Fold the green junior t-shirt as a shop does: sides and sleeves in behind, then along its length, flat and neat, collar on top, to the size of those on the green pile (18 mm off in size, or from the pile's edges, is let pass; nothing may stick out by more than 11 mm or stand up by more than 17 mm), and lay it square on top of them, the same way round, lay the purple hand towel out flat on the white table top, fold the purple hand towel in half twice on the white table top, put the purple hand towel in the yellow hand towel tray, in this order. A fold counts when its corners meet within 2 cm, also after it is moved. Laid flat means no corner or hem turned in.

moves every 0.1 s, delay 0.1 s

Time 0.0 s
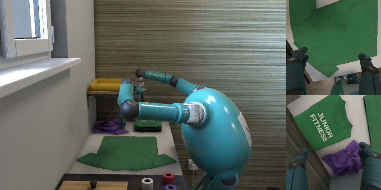C512 R497632765500600500466500406126t500425646i512574647m488574647e566591788 L479632649500600499534501594126t500575645i512426647m488426647e487592578

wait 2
R500500499500499500500t500501500i500499500m500499500 L499500500500499500500t500499500i500501500m500501500
R500500497500497500500t500503501i500498501m500498501 L498501500500497500500t500497501i500502501m500502501
R500500495500495500500t500506503i500495502m500495502 L496501500500495500500t500493503i500505502m500505502
R500501493500493500500t500501500i500499500m500499500 L495502499500493500500t500498501i500502501m500502501
R501501491500492500500t500506502i500495501m500495501 L494502499500492500500t500494502i500505502m500505502
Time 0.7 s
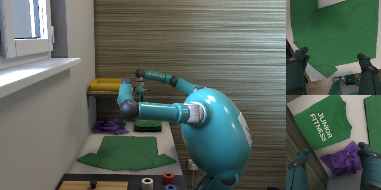C512 R497632764500600500471500404125t500429647i512571648m488571648e565591788 L478632649500600499528501596125t500571647i512429648m488429648e487592578

R501501489500490500500t500500498i500499499m500499499 L492502499500490500500t500499498i500502499m500502499
R500501487500488500500t500501499i500498499m500498499 L491502499500488500500
R500502485500486500500t500500498i500499499m500499499 L490503498500486500500t500500498
R501502483500484500500t500503499i500497499m500497499 L488504498500484500500t500498499i500502499m500502499
R501503482500483500500t500508500i500497500m500497500 L487504498500483500500t500496499i500503499m500503499
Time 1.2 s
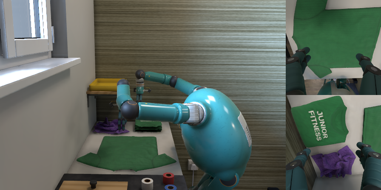C512 R497632757500600500493500400119t500431646i512567647m488567647e563591787 L473634649500600499506501600120t500569646i512432647m488432647e487592578

R500504481500483500500t500507502i500495501m500495501 L487504499500483500500t500495500i500504500m500504500
R500504481500482500500t500502500i500497500m500497500 L487504499500483500500i500504500m500504500
R501503482500482500500t500507499i500490499m500490499 L487504498500483500500t500497500i500505500m500505500
R501504481500483500500t500507499i500490499m500490499 L487503498500483501500t500494500i500503500m500503500
R500504481500483500500t500508499i500490499m500490499 L487503498500483501500t500495501i500505501m500505501
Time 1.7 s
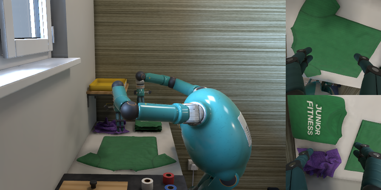C512 R498634747500600501526501403101t500440646i512558647m488558647e560593785 L466636648500600499474501597107t500563646i512438647m488438647e487593578

R500504481500483500500t500506500i500495500m500495500 L487504498500482500500t500499500i500503500m500503500
R500504481499483500500t500506500i500495500m500495500 L487504499500483500500t500493500i500511500m500511500
R500504481499483500500t500506500i500494500m500494500 L487504499500483500500t500492499i500510499m500510499
R500505480500483500500t500507500i500494500m500494500 L488504499500483500500t500491500i500510500m500510500
R500505480500483500500t500508500i500495500m500495500 L488504498500483500500t500493500i500504500m500504500
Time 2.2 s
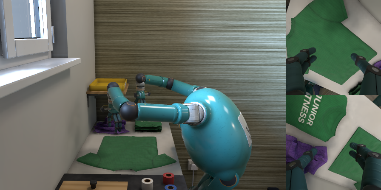C512 R498637736500600500556500417081t500450646i512549646m488549646e555594782 L459638647500600499444501583087t500553645i512449647m488449647e487594579

R500505480500483500500t500508500i500494500m500494500 L487503498501483500500t500495500i500505500m500505500
R499505480500483500500t500507500i500495500m500495500 L487503498501483500500t500494500i500504500m500504500
R498505480500483500500t500506500i500494500m500494500 L487504498500483500500t500493500i500505500m500505500
R497506480500483500500i500495500m500495500 L487504498500483500500t500492500i500505500m500505500
R496506480500483500500t500504500i500494500m500494500 L487504499500483501500t500493500i500506500m500506500
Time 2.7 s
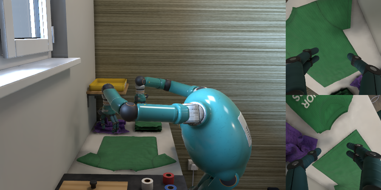C512 R497639725500600500579500439064t500460646i512541646m488541646e549597777 L452640646501600500420501561072t500544646i512455647m488455647e486595581

R495506479500483500500t500505500i500495500m500495500 L487504499500483501500t500496500i500510500m500510500
R493507479500482500500t500505500i500494500m500494500 L487503498500483500500t500496500i500506500m500506500
R493507480500484500500t500505500i500495500m500495500 L488503498500484500500t500495500i500505500m500505500
R493507482500485500500t500505500i500495500m500495500 L489503499500485500500t500495500i500505500m500505500
R494506484500487500500t500505500i500495500m500495500 L491503499500487500500t500495500i500505500m500505500e500497502
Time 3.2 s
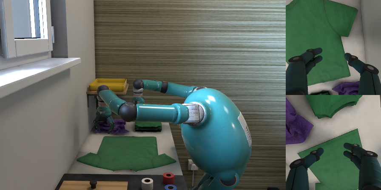C512 R494643713500600500595500470048t500467646i512533646m488533646e541599769 L445642644500600500405500530054t500535646i512465647m488465647e485596583

R495505487500490500500t500506500i500495500m500495500 L492502499500489500500t500495500i500505500m500505500
R496504489500492500500i500495500m500495500 L493501499500491500500t500498500i500501500m500501500
R497503492500493500500i500495500m500495500 L495502500500494500500t500492499i500506499m500506499
R498502494500495500500t500504499i500498500m500498500 L497501500500496500500t500497500i500504500m500504500
R499501496500497501500t500508498i500495499m500495499 L498501500500497500500t500495499i500505499m500505499
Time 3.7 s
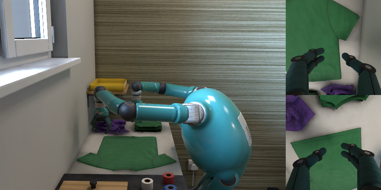C512 R492645708500600500599500484036t500473646i512527646m488527646e537600765 L441643644500600500401500516042t500529645i512470647m488470647e485596584

R499501498t500501500i500499500m500499500 L499500500t500501500i500501500m500501500
Rt500498500i500499500m500499500
Rt500496501
hold
hold
B501503506
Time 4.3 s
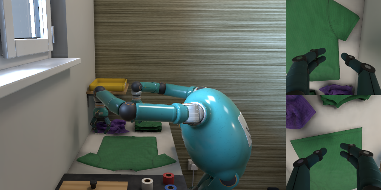C512 R491646707499600501599501486034t500474645i512525646m488525646e537601764 L441643644500600500401500514039t500529645i512473646m488473646e485596585

B504510521
B508518538
R498500497500499499500 B510522546
B509520541
R501500500500500500500 B505512525
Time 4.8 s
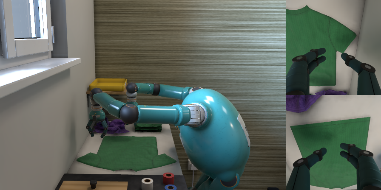C512 R480646688500600500600500498034t500474646i512525646m488525646e517601748 L437643619500600500400500503039t500529645i512473646m488473646e488596564

L502498503
hold
hold
hold
hold
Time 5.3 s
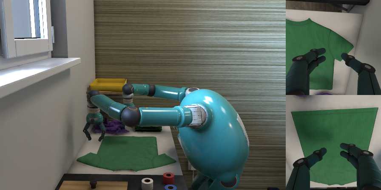C512 R479646684500600500600500500034t500474646i512525646m488525646e516601747 L437643614500600500400500500039t500529645i512473646m488473646e489596561

hold
hold
hold
hold
hold
Re499511498
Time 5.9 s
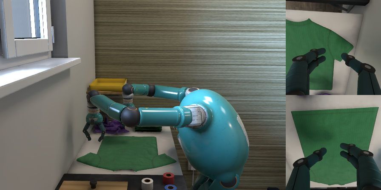C512 R479646683500600500600500500034t500474646i512525646m488525646e516601747 L437643614500600500400500500039t500529645i512473646m488473646e489596561

Re498522496
Re497526493
Re498526492
Re498525491
hold
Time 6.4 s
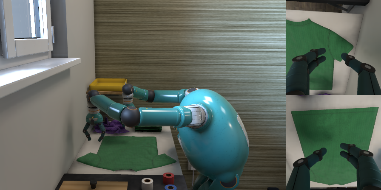C512 R479646683500600500600500500034t500474646i512525646m488525646e515614743 L437643614500600500400500500039t500529645i512473646m488473646e489596561

Re499507497
hold
hold
hold
R498502501 L499502500
R495504503e501495503 L498505501
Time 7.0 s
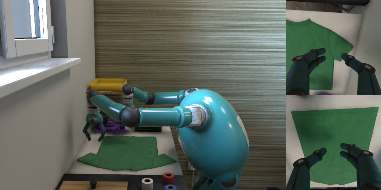C512 R479646683500600500600500500034t500474646i512525646m488525646e514616742 L437643614500600500400500500039t500529645i512473646m488473646e489596561

R491508506e502491506 L495510502
R487511508e503489508 L493513503t500499500
R483515511e502488507 L492517503
R481516512e502487506 L491518504t500499500
R481517513e501494504 L490519504
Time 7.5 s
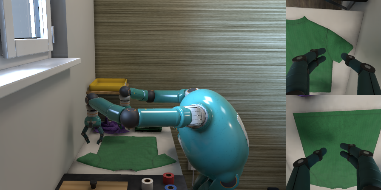C512 R472652688500600500600500500034t500474646i512525646m488525646e515610746 L434650615500600500400500500039t500528645i512473646m488473646e487599565

R480516512 L490519504
R480517512 L491520504t500497500i500503500m500503500
R480516512 L490518504t500501500i500499500m500499500
R480518513 L491519503t500501500i500501500m500501500
R499500500 L502495499t500501500
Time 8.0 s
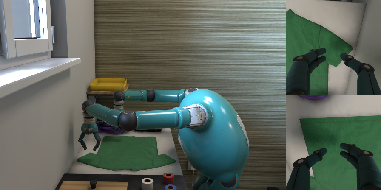C512 R464659693500600500600500500034t500474646i512525646m488525646e515611745 L429659617500600500400500500036t500527645i512474646m488474646e486603569

hold
hold
hold
hold
R500502499 L499501501t500499500
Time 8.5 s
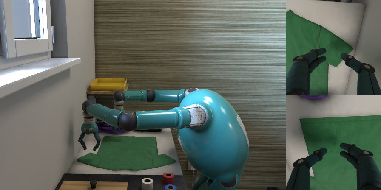C512 R464659693500600500600500500034t500474646i512525646m488525646e515611745 L430658617500600500400500500037t500528645i512474646m488474646e486603568

R500504497 L498503501t500496499i500503499m500503499
R500508495 L497507502t500499500i500501500m500501500
R499511493 L496510502
R499513492 L496512502i500499501m500499501
R498513493 L495512502
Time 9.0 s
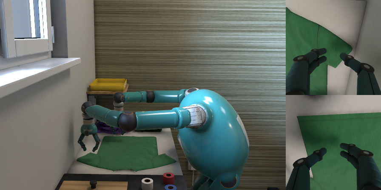C512 R463662690500600500600500500034t500474646i512525646m488525646e514613743 L428661618500600500400500500035t500526645i512475646m488475646e485605570

R497512495 L495512502
R495512496 L495513503
R492511497 L495513502
R489510497 L495513502
R488509498 L495511502
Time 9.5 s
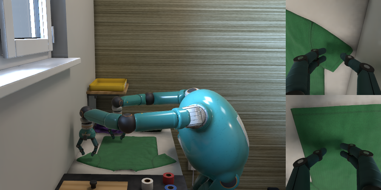C512 R461668688500600500600500500034t500474646i512525646m488525646e513615740 L426667619500600500400500500035t500526645i512474647m488474647e485607573

R488507499 L496510502
R490505499 L497508502
R493503500 L498505501
hold
hold
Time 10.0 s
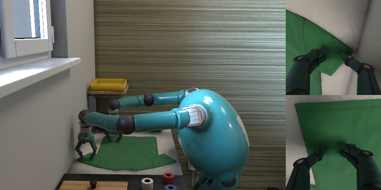C512 R455672687500600500600500500034t500474646i512525646m488525646e512616736 L424672620500600500400500500035t500526645i512474647m488474647e484610576

L500500500
hold
hold
Re501509498
Re501517495
Re502520494
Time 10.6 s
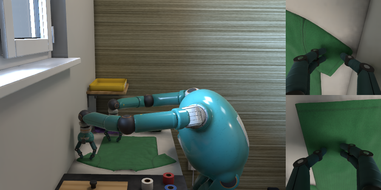C512 R455672687500600500600500500034t500474646i512525646m488525646e512618735 L424672620500600500400500500035t500526645i512474647m488474647e484610576

Re502520493
Re502519492
hold
hold
hold
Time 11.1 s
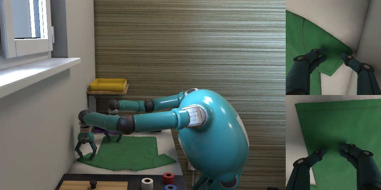C512 R455672687500600500600500500034t500474646i512525646m488525646e513627732 L424672620500600500400500500035t500526645i512474647m488474647e484610576

hold
R499500501
R497500503
R495501506
R494501509e499492504
R492501511
R491500513
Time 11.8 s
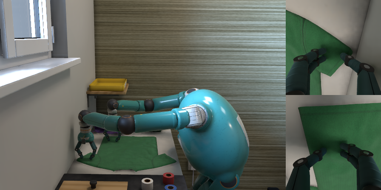C512 R454672690500600500600500500034t500474646i512525646m488525646e513625733 L424672620500600500400500500035t500526645i512474647m488474647e484610576

R491500513
R490500513
R490501513
R490501513
R491500513
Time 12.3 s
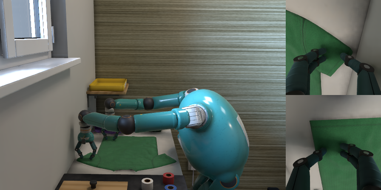C512 R448673697500600500600500500034t500474646i512525646m488525646e512622733 L424672620500600500400500500035t500526645i512474647m488474647e484610576

R491500513
R492501512
R493501509
R495500507
R497500504
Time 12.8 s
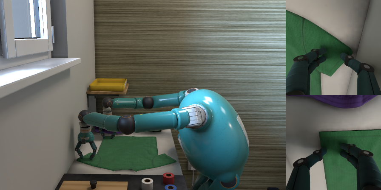C512 R443673704500600500600500500034t500474646i512525646m488525646e512621733 L424672620500600500400500500035t500526645i512474647m488474647e484610576

hold
R499500500
hold
R500500500
hold
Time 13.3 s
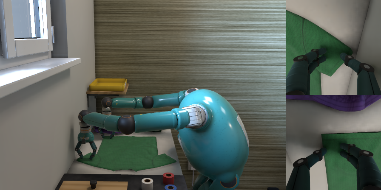C512 R443673704500600500600500500034t500474646i512525646m488525646e511620732 L424672620500600500400500500035t500526645i512474647m488474647e484610576

R500503500 L500502500
R500505500 L500505500
R500506500 L500506500
R500506500 L500506500
R500505500 L500505500
R500505500 L500504500
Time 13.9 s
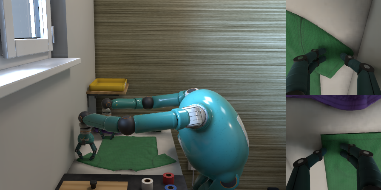C512 R443675704500600500600500500034t500474646i512525646m488525646e512621732 L424674620500600500400500500035t500526645i512474647m488474647e484611576

L500504500
hold
Ri500501501m500501501 Lt500501500
L499504500i500499500m500499500
R499504500
hold
Lt500501501
R500503500t500501500 L500503500i500499501
R500503500499500500500t500504499i500498500m500498500 Lt500496500i500502500m500503500
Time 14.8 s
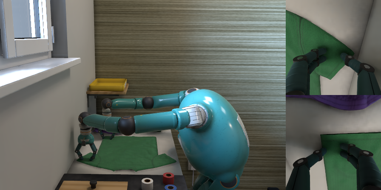C512 R443675704500600500600500500033t500474646i512525646m488525646e511621732 L424675620500600500400500500036t500527645i512474646m488474646e484611576

R501504500t500508498i500495499m500495499 L501503500t500491498i500506499m500507499
Rt500512496i500492498m500492498 Lt500485495i500511497m500511497
R501503500t500514495i500490497m500490497 L501503500t500485495i500513497m500513497
Ri500491498m500491498 L501503500
R501503501t500506498 L501502500t500495500i500505500
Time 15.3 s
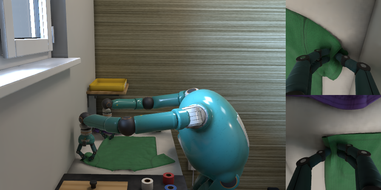C512 R444675704500600499600500500012t500487641i512516644m488516644e512622733 L425676620500600500400500500010t500512641i512485643m488485644e484612575

Rt500502500i500497500m500497500 L501502500t500500501m500502501
R501502500t500500502i500499501 L501502499t500502503i500499502m500500502
R501503500m500500501 L501503499t500503502m500498502
Rt500501501i500499501m500499501 L501504500t500503502i500498502
R501504500 L502504500t500504502i500497502m500497502
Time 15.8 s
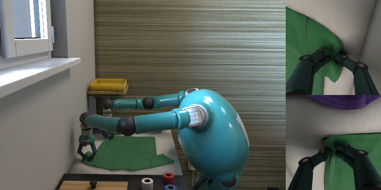C512 R444675704500600499600500500004t500490642i512511643m488512643e512622734 L425676620500600500400500500005t500511643i512489644m488489644e484612575

Rt500502500i500499501m500499501 Lt500505502i500495502m500495502
R502504500i500499501m500499501 L502504500t500506503i500495503m500495503
Rt500503499i500498500m500498500 L502505500m500495502
R501504501t500505499i500498500m500497500 L502505499t500499500i500499501m500499501
R501504501t500506498i500497500m500497500 L502505499t500494498i500503499m500504499
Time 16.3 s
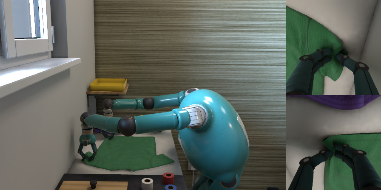C512 R445675704500600499600500500001t500491642i512509643m488509644e513623735 L426675620500600500400500500011t500515645i512487645m488487645e485611574

R502504500t500507497i500496499m500496499 L502505500t500488495i500507497m500508497
Rt500509496i500494498m500494498 L502504500t500485493i500510496m500511496
R502504501t500510496i500494498m500493498 Lt500487494i500510497m500510496
R502504501t500512494i500492497m500492497 L501503499t500488494i500509497m500509496
R502504501t500514493i500490496m500490496 L502503499t500488494i500509497m500510496
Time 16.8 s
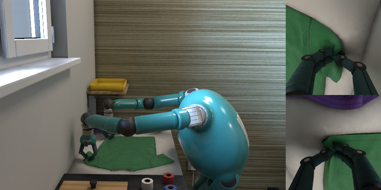C512 R445675704500600499600500500000t500492643i512508643m488508644e513623735 L427676620500600500400500500000t500506641i512493643m488493643e485612573

R502505501t500515492m500489496 Lt500487494i500509497
R502504501i500490496 L502504500
R502504501 Li500509496m500511496
Ri500489496 Lt500486493i500510496
hold
hold
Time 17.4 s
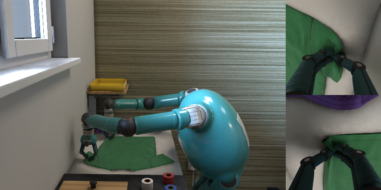C512 R446675704500600499600500500000t500492643i512507644m488507644e513623736 L428676620500600500400500500000t500506642i512494644m488493644e485612572

Rt500516492
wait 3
L501503500
R501504500501500500500
R501503500502500500500 L501501499
R501503500502500500500 L501499499m500512495
R501502500503500500500 L501496500
R502501501503500500500 L501493500500499500500i500511495
R502499500504500500500m500489495 L502491500t500485492
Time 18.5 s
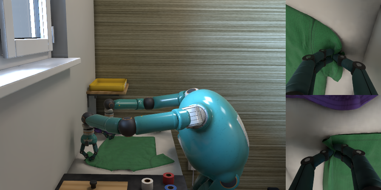C512 R446675704499600503600501500000t500493643i512507644m488507644e513623736 L428674620500600500400500500000t500506642i512494644m488493644e485611572

R502498500505500501500i500489495 L503490500
R502497499505500501500 L504488500
R502497500505500501500 L505487500
R502497500505500501500 L506487500
R502497500505500502500 L507487500
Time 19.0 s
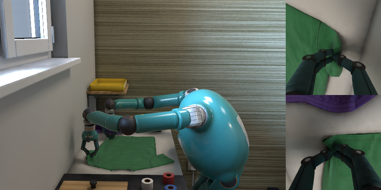C512 R447674704497599511600503501000t500493643i512507644m488507644e513622735 L430668620500600500400500500000t500506642i512494644m488493644e486608569

R503497499504500502500 L510487500
R504497500503500502500 L512487499
R505497500503500502500 L514488499500500499500
R505498500503500502500 L515489499
R505499500503500503500 L516491500
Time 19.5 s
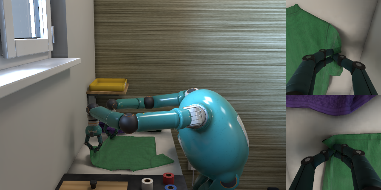C512 R449672704494598518600506501000t500493643i512507644m488507644e513621737 L436662619500600500400500499000t500506642i512494644m488493644e487605565

R504499500502500503500 L516492500
R504499500501500502500 L517493500
R505499500 L517494499
R505499500500500501500 L517496499
R505499500500500502500 L517497499
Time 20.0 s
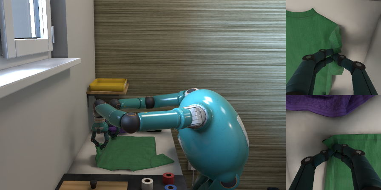C512 R452671704489597521599511501000t500493643i512507644m488507644e515622740 L446657619500600500400500499000t500506642i512494644m488493644e490602559

R505500500500500502500 L518498500
R505500500499499502500 L518499499
R505500501 L518500500
R505500501499500501500 L518502500
R505501500498500501500 L518504500
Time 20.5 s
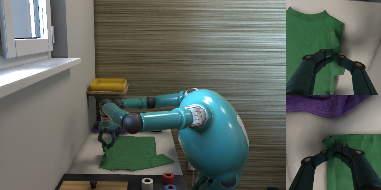C512 R454671704486597520599514502000t500493643i512507644m488507644e517623744 L455656619500600500400500499000t500506642i512494644m488493644e492602554

R505501500 L517505500
R505501500498500500500 L516506500
R504501500498500500500 L516507499
R504502501498500500500 L514508499
R504502500498500499500 L512508500
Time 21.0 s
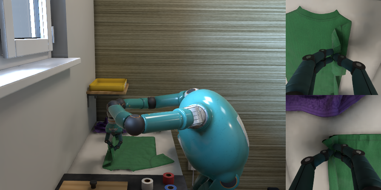C512 R457671704485597516599515502000t500493643i512507644m488507644e519625747 L465659619500600500400500499000t500506642i512494644m488493644e494602550

R503502500498500499500 L511508500
R502501501498500499500 L510507499
R502501501 L508507499
R502502500499500499500 L506507500
R502502500499500499500 L504506500
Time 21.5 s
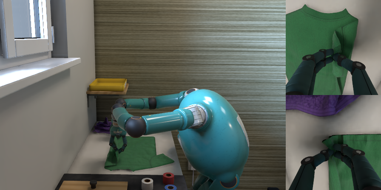C512 R458672704486598513599514502000t500493643i512507644m488507644e519625748 L469663619500600500400500499000t500506642i512494644m488493644e495604549

L503504500
R500501500499500500500 L502503500
R500501500
L501501500
hold
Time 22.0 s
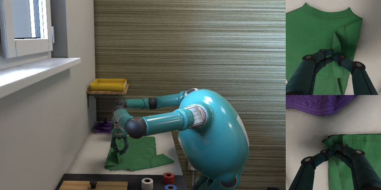C512 R459673704487598512599513501000t500493643i512507644m488507644e520626748 L471665619500600500400500499000t500506642i512494644m488493644e495605549

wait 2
R500499500
R500498500501500501500 L500500500500500501500
R500497500501500502500 L501500500500500503500
R501496500501500503500 L501500500500500504500
R501494500502500504500 L502500500500500504500
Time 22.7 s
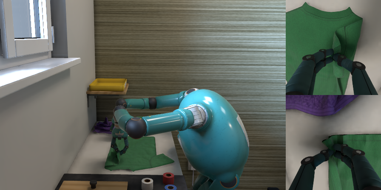C512 R459672704485598512599515502000t500493643i512507644m488507644e520625749 L471665619498600500400498500000t500506642i512494644m488493644e496605548

R500494501503500504500 L502501500500500505500
R500494501503500505500 L502502500500500507500
R501494500503500506500 L503502500500500507500
R501495500503500506500 L503502500500500507500e502496498
R501497501503500506500 L503502500500500507500
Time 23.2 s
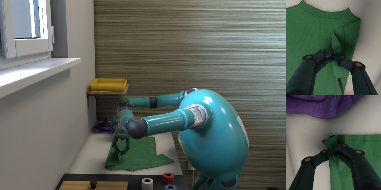C512 R459668704475595517597524503000t500493643i512507644m488507644e521624751 L472666619486599500401486499000t500506642i512494644m488493644e497604546

R501500501501500506500 L503502500500500507500
R501501501499500506500 L503502500500500507500
R502500501498499506500 L503502500500500507500
R503500501497499506500 L503503500500500507500
R504501500497499506500 L503504500499500507500
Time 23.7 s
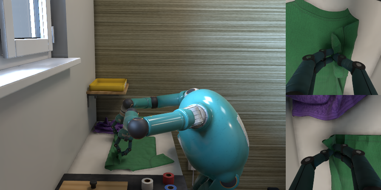C512 R459668705466592518594534503000t500493643i512507644m488507644e523625754 L473667619474597500403474500000t500506642i512494644m488493644e498604545

R504501500498499506500 L504504500500500507500
R505503500498499506500 L504505500500500507500
R506503501498499506500 L504505500500500507500
R506503501498499506500 L503505501500500507500
R506503500498499505500 L503504500500500506500
